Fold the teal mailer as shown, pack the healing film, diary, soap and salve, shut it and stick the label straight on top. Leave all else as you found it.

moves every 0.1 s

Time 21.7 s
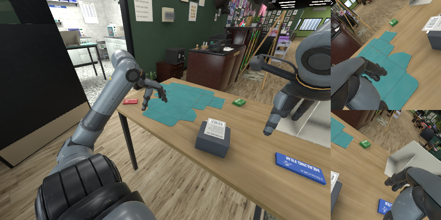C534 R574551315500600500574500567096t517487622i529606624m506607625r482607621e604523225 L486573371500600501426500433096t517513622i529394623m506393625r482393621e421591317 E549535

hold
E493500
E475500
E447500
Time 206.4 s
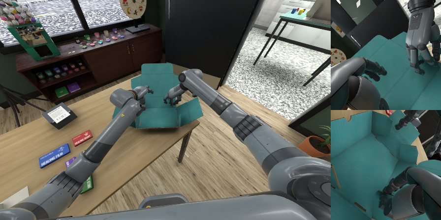C550 R515643384511598514401512498015t526556616i525569627m506607624r485574621e573590302 L468625373510596527470529409096t517513622i529394623m506393624r482393621e419612261 E494550

R500505491500501499500t500493503 L470473477500495495500
R500505493500501499500t499493503 L463480473501493492500
R499505494500501498500t499498501 L459485471503492491500
R498505494500501499500t499505498 L457487471504491491500
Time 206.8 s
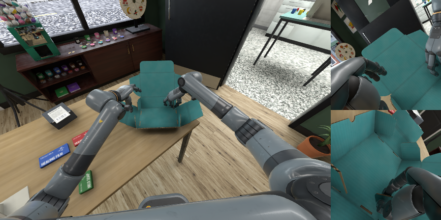C550 R515645381514598514401514500021t526547620i525563626m506607624r485574621e575592301 L454615362517594531482534408096t517513622i529394623m506393624r482393621e412613247 E494550

R498505494500501499500t499509496 L457492472504492490500
R499505494500501499500 L458498476504494491500
R499505494500501499500t501506498 L459511483504498492500
R499506494500501499500t502508496 L459523489504501493500
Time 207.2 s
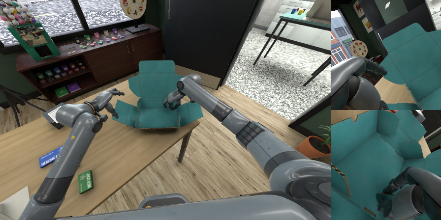C550 R515647379515598514401515501020t525550619i525565626m506607624r485574621e576594299 L436615351526588539494542409096t517513622i529394623m506393624r482393621e408613228 E494550

R498507494500501499500t502511495 L459531494504504494500
R498507494499502499500 L460535496504505494500
R499508495499501499500t500512494 L464532497504504495500
R499509496500500499500t499510495 L470526497503503496500
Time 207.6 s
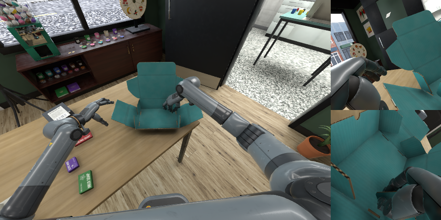C550 R514649377516598513401516504018t527552618i525567627m506607624r485574621e576595297 L421627349535584542493547412096t517513622i529394623m506393624r482393621e398605219 E494550

R500511497500500499500 L481516498502502498500
R500512498 L491507499501501499500
R500511499 L497503500
R501510500t498500499
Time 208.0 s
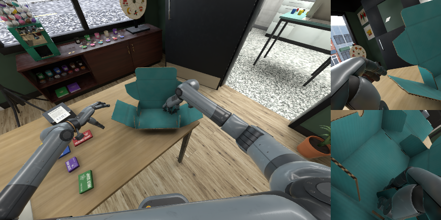C550 R514652376516598514401516504018t527553618i525568627m506606624r485574621e576596297 L414632348538581544492551414096t517513622i529394623m506393624r482393621e393600218 E494550

R501510500t497500499i499494499m500501501
Rt496500499
Rt496504498m500501501
Rt497507496
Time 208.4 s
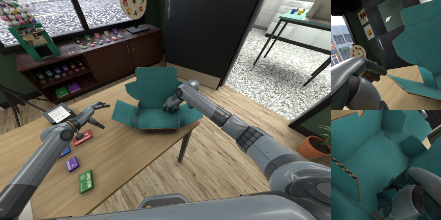C550 R513653376515598515401515504020t525549619i525566627m506605624r485574621e576597297 L414632348538581544492551414096t517513622i529394623m506393624r482393621e393600219 E494550

Rt498511495m500503500
hold
L500501503
L500502503
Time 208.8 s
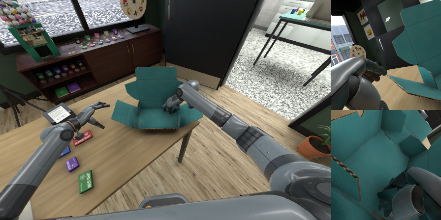C550 R513653376515598515401514504019t524551618i525568627m506606624r485574621e576597297 L414632349538581544492551414096t517513622i529394623m506393624r482393621e393600219 E494550

Rt502502499i500495499 L500502503
Rt503503499
Rt504506497
Rt503509495m500501501
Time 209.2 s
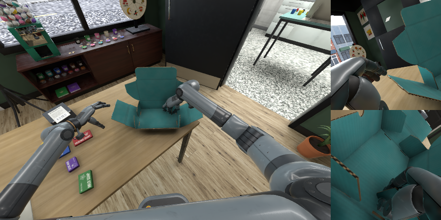C550 R513653376515598515401514504019t527551619i525567627m506606624r485574621e576597297 L414632349538581544492551414096t517513622i529394623m506393624r482393621e393601219 E494550

Rt501510495
Rt499510495m500500501 L500502501
R502509500 L502507501
R502510500499501498500 L504514501
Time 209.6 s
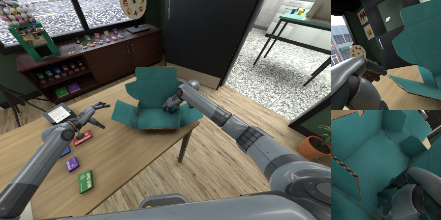C550 R513653376515598515401514503018t527552618i525568627m506606624r485574621e576597297 L414633349538581544492551414096t517513622i529394623m506393624r482393621e393601219 E494550

Rt498500500m500502501 L508522501500501500500
R502510500498500498500t497501500i500497500 L511528501
R502510500498500499500t496503498 L516523501499501500500
Rt495504497m500503500 L522514501
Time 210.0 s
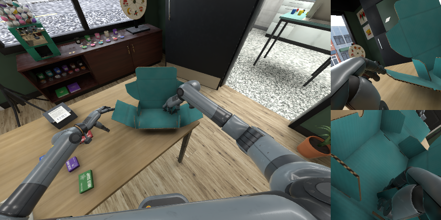C550 R514653377513598514401512504019t526550619i525567627m506604625r485574621e577597297 L418642349538581545492552415096t517513622i530388621m506393624r482393621e396604220 E494550

Rt496505497m500505499 L533506501498502500500i499506503
R502510501t497508496m500507499 L539496503i499509504
R503510500 L537487502500500500500i500504502
R503510500t502505499m500499501 L536489498501498499500i500505502m500499500e540523492
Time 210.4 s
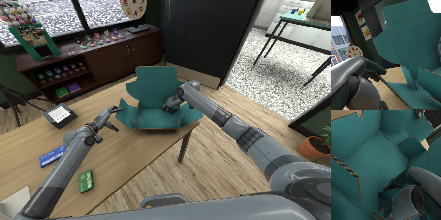C550 R514653376513598514401512504021t524551618i525567627m506610624r485574621e576597296 L432640349539580545492552415096t517513622i529390622m506394624r482393621e406611219 E494550

R502510500499500498500t504507498m500496501 L537491493502494497500e552524485
Rt504510496m500493502 L540495489503492496500i499508503e561520479
Rt503512494m500496501 L539499488504490494500i499510504m500499501e565513478
R502510501t501511495 L535502489503488493500i499512505m500499501e563505479
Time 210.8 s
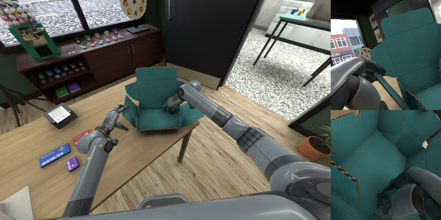C550 R514653376512598514401512504020t528551619i525566627m506608624r485574621e576597296 L444635346536576554506556417096t517513622i530389621m506392624r482393621e434620212 E494550

Rt498509496m500496501 L529502496501488494500i499511504m500502501e559500488
L525501504500490496500e554497499
L520500513498494499500m500504501e535499510
L516501520496499500500m500504501e511503519
